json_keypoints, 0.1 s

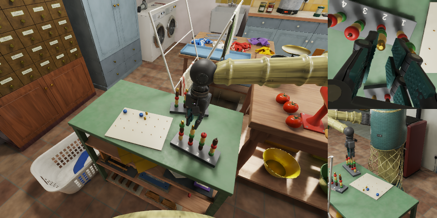R 590 -127 190, 0 0 -100, 54 84 0, 23. Base. Head 0 43. Camera 133 -1 680, 74 0 -68, 0 -100 0
{"arm": {"points": [590.3, -127.5, 310.0, 578.4, -145.3, 189.9, 601.9, -109.1, 190.0]}, "base": [0.0, 0.0, 0.000], "head": [0.001, 0.743]}

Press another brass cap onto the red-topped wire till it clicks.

{"arm": {"points": [608.2, -110.5, 335.9, 596.2, -128.2, 215.9, 619.7, -92.1, 215.9]}, "base": [-0.2, 0.0, 0.000]}
